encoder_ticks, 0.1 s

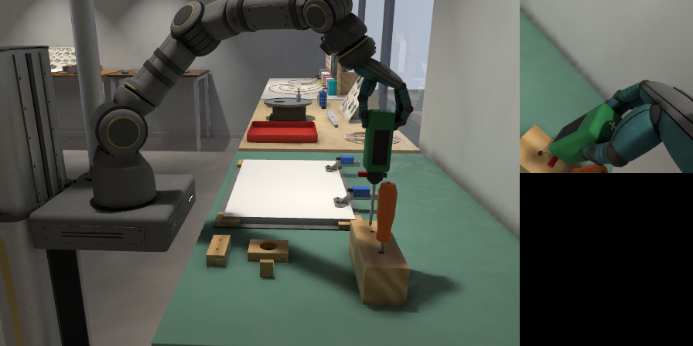R joints -31 39 -75 78 -117 -64 134, 579 -109 281, -2 0 -100, 100 1 -2, 36, tips 12 13 104, 20 61 106, 5 62 105. Torso joints 572. Base. Camera 416 -900 435, -6 95 -30, 100 6 -1
1696,2494,1191,2930,716,1321,3573,36,12,13,104,20,61,106,5,62,105,572,0,0,2048

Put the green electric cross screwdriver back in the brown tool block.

1697,2497,1193,2937,720,1329,3566,21,14,43,96,18,46,102,4,48,100,572,0,0,2048
